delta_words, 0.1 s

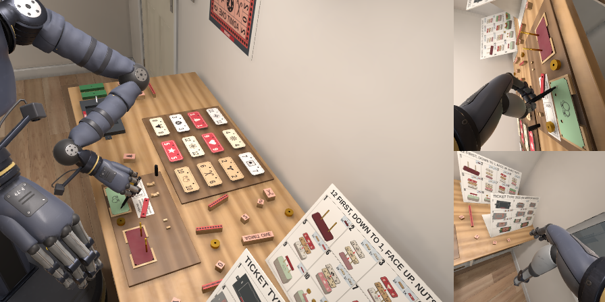R -201 475 314, 0 100 0, 92 0 -39, 96, tips 15 -12 123, 21 106 124, 4 106 125, -13 107 122, -28 104 102. L -214 812 768, 37 76 53, -81 0 58, 5, tips 15 -37 124, 24 -57 126, 6 -57 125, -9 -40 59, -20 -38 57. Base. Camera 882, 6 64 77, 100 -10 0

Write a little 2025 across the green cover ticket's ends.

R right 0 L down 2 away 1 close 5t502480492i498510496m499511495r500500500l501500500 B500500500
